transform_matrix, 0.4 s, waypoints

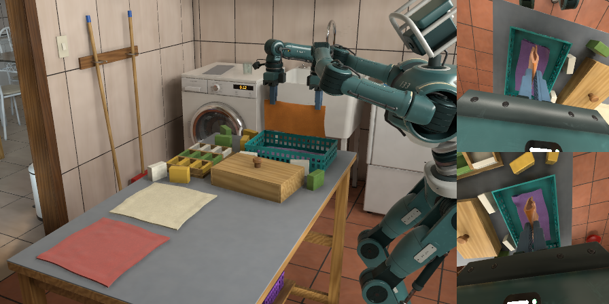R 575 -151 225, 0 0 -100, -25 -97 0, 5. L 398 -105 224, -1 0 -100, 24 97 0, 6. Base. Camera 365 1658 693, 20 -91 -35, -98 -21 -1
right matrix: 0.969 -0.248 -0.001 0.575 -0.248 -0.969 -0.004 -0.151 0.000 0.004 -1.000 0.225; gripper: 0.005
left matrix: -0.972 0.236 -0.009 0.398 0.236 0.972 0.000 -0.105 0.009 -0.002 -1.000 0.224; gripper: 0.006
base: 0.000 0.000 0.000

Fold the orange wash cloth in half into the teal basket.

right matrix: 0.969 -0.248 -0.002 0.572 -0.248 -0.969 -0.005 -0.178 -0.001 0.005 -1.000 0.212; gripper: 0.002
left matrix: -0.970 0.245 -0.001 0.394 0.245 0.970 -0.003 -0.131 0.001 -0.003 -1.000 0.211; gripper: 0.008
